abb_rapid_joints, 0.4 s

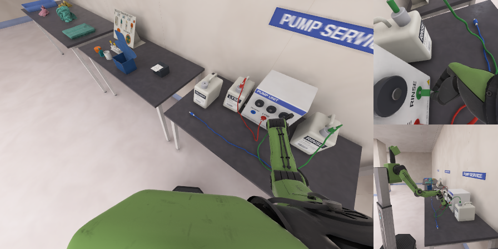R joints 19 29 65 -67 155, 554 -511 91, 76 -18 -63, -60 -57 -56, 0, tips 16 38 124, 16 56 124, 6 44 67, -10 41 58. Torso joints 837. Base. Head 4 58. Camera 119 5 777, 53 4 -85, 7 -100 0
MoveAbsJ [18.7,28.9,65.1,-67.4,155.3], vmax, fine, tool0;
g_MoveTo 0.0;
Set_thumb [15.7,37.9,123.6];
Set_index [16.2,55.8,124.2];
Set_middle [6.1,44.3,67.0];
Set_ring [-9.8,40.7,58.4];
Set_torso [836.6];
Set_base [0.0,0.0,0.0];
Set_head [4.0,57.9];

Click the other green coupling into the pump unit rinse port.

MoveAbsJ [19.4,29.0,64.1,-67.1,154.9], vmax, fine, tool0;
g_MoveTo 0.3;
Set_thumb [15.5,45.9,121.1];
Set_index [17.1,49.0,122.6];
Set_middle [6.1,44.3,63.1];
Set_ring [-9.8,41.7,56.4];
Set_base [0.1,0.0,0.0];
